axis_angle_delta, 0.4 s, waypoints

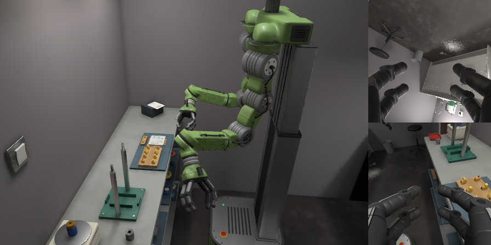R 408 44 948, 10 88 -47, 99 -14 -5, 23, tips 18 -20 147, 18 20 147, -18 19 147, -18 -20 147. L 285 611 956, -30 70 -65, -78 -57 -26, 66, tips 18 41 147, 18 -41 147, -18 -41 147, -18 41 147. Base. Camera 273 1365 1711, 9 -87 -48, -99 -11 1

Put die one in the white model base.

right position: -2.1 -0.6 -2.5; rotation: -0.61 -0.20 0.76 10.7; gripper: 2.3; thumb: 0.0 0.0 0.1; index: 0.0 0.0 0.0; middle: 0.0 0.0 0.0; ring: 0.0 0.0 0.0
left position: 0.0 0.0 0.0; gripper: 6.6; thumb: 0.0 0.0 0.0; index: 0.0 0.0 0.0; middle: 0.0 0.0 0.0; ring: 0.0 0.0 0.0
